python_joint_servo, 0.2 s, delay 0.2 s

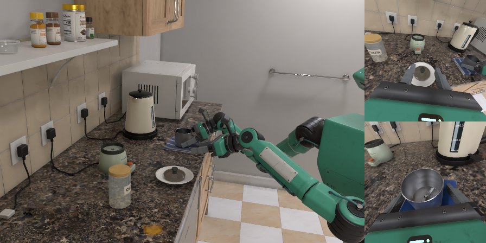R joints -17 42 55 121 -137 71 10, 433 -698 31, 79 -40 -47, -45 -89 1, 110. L joints 83 -8 -71 80 -132 46 33, 601 -350 157, 44 -82 -37, -88 -47 1, 52. Torso joints 515. Camera 1306 570 649, -53 -78 -32, -83 55 5
right.servo_j([-0.305, 0.738, 0.967, 2.118, -2.390, 1.238, 0.176])
right.gripper.move(0.110)
left.servo_j([1.446, -0.143, -1.239, 1.405, -2.307, 0.802, 0.567])
left.gripper.move(0.052)
torso.move(0.515)

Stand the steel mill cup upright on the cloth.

right.servo_j([-0.323, 0.740, 1.029, 2.169, -2.354, 1.295, 0.182])
left.servo_j([1.445, -0.142, -1.239, 1.406, -2.308, 0.802, 0.568])
